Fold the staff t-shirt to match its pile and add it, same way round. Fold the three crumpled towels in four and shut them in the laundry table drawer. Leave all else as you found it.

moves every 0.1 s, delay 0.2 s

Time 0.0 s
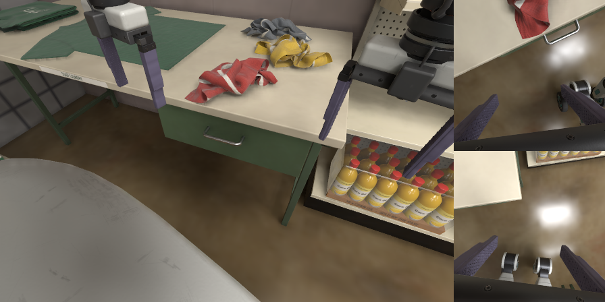C547 R558569315500600500577500436128e588513246 L451567359500600500577500437128e394505310 E539546

hold
E510496
E535485
E567471
E594459
E604455
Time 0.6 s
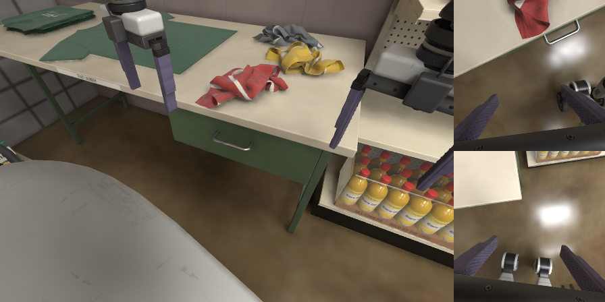C545 R565570309500600500572500430128e589513239 L462568362500600500572500431128e401506318 E544544

E593459
E564472
hold
hold
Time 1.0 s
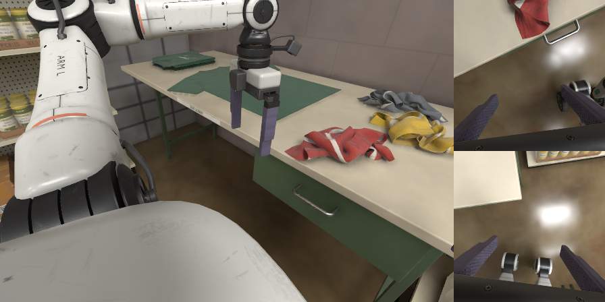C533 R593574270500600500535500406128e584518197 L523572363500600500535500406128e449510349 E569533

hold
hold
hold
hold
hold
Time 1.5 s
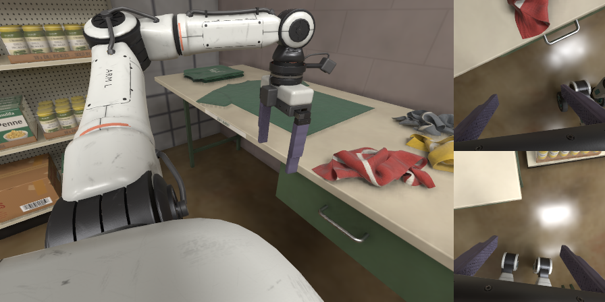C532 R595575266500600500530500405128e582518193 L529572361500600500531500405128e455510351 E572532

R500498500 L500498500
R500493500e500493500 L500493500e500493500
R500486500e500486500 L500486500e500486500
R500481500e500481500 L500481500e500481500
R500477500e499479500 L500477500e500479499
R500476500e499479501 L500477500e500479499
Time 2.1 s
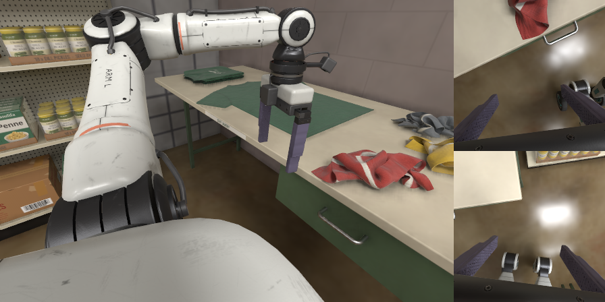C532 R595574266500600500530500405128e582517193 L529572361500600500531500405128e455509351 E572532

R500479500e500480500 L500479500e500480500
R500481500e500480500 L500481500e500480501
R500479500e500479500 L500479500e500479500
R500479500e500479500 L500479500e500479500
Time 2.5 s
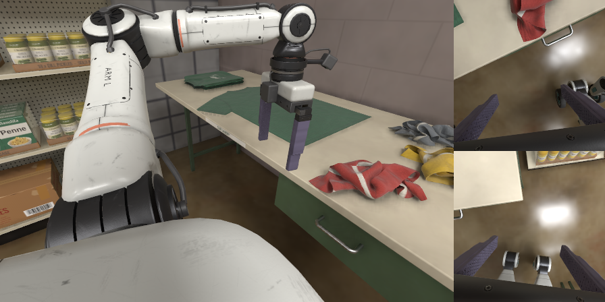C532 R595573266500600500530500405128e582517193 L529570361500600500531500405128e455509351 E572532

R500479500e500479500 L500479500e500479500
R500480500e500480500 L500480500e500480500
R500481500e500480500 L500481500e500480500
R500481500e500480500 L500481500e500480500
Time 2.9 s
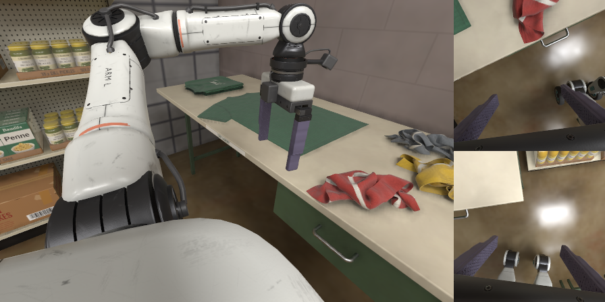C532 R595573266500600500530500405128e582516193 L529570361500600500531500405128e455508351 E572532

R500481500e500480500 L500481500e500481500
R500481500e500481500 L500481500e500481500
R500480500e500481500 L500481500e500481500
R500481500e500482500 L500482500e500481500
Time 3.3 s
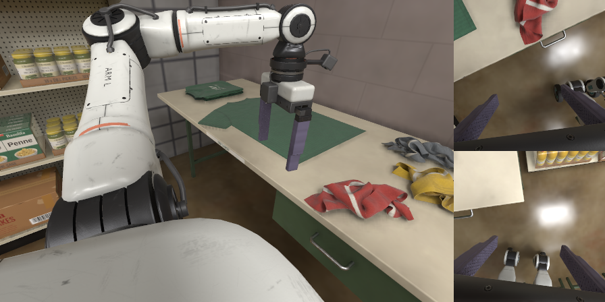C532 R595573266500600500530500405128e582516193 L529571361500600500531500405128e455508351 E572532

R500486500e501483500 L500485500e500483501
R500492500e501488499 L500491500e500488502
hold
hold
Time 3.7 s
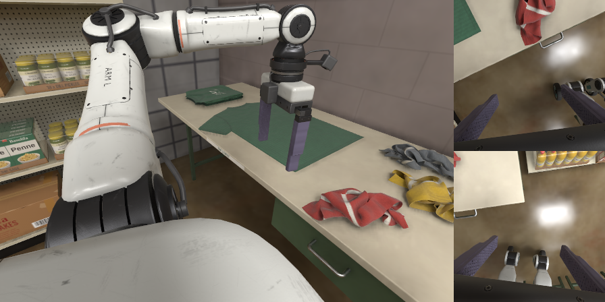C532 R595574266500600500530500405128e582518193 L529572361500600500531500405128e455510351 E572532

hold
hold
hold
R495502479 L501502488
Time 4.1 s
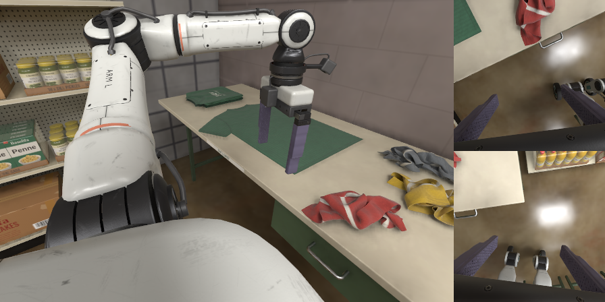C532 R595575266500600500530500405128e582518193 L529572361500600500531500405128e455510351 E572532

R490504458 L502505475
R489504449 L503505468
R488504450 L503505469
R488505451 L502507471
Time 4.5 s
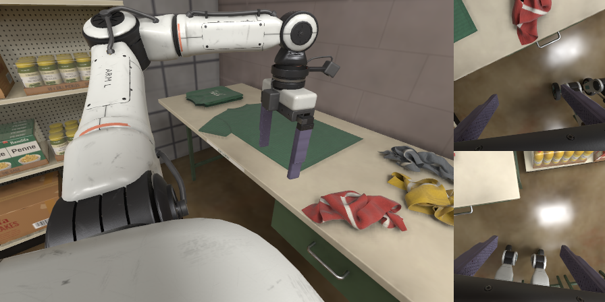C532 R592576254500600500530500405128e586519177 L530574354500600500531500405128e455510351 E572532

R488505451 L502507471
R488505450 L502506470
R488505450e493504452 L502506470
R488505450e489503452 L503506470
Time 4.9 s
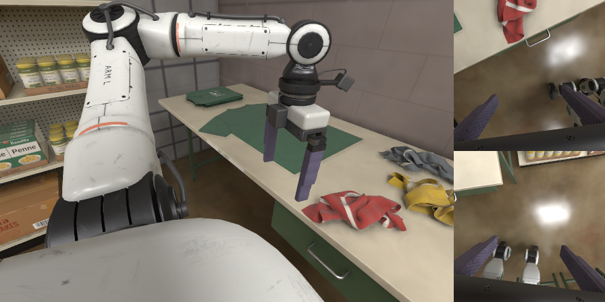C532 R587578233501600501530500405128e586521155 L531577341500600501531501405128e456507350 E572532

R487505450 L503506470
R488505451 L502506471
R488505451 L502506471
R488505451 L503506470499501500500
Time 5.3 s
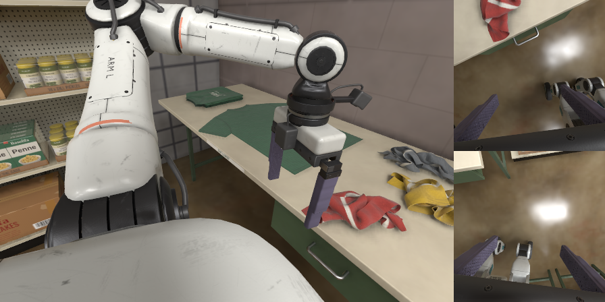C532 R582581211501600501530501405128e580524134 L532580328500600501531501405128e461502348 E572532

R488505451 L503506470
R488505451 L503506470
R488505454 L502505473
R493503472 L501503483
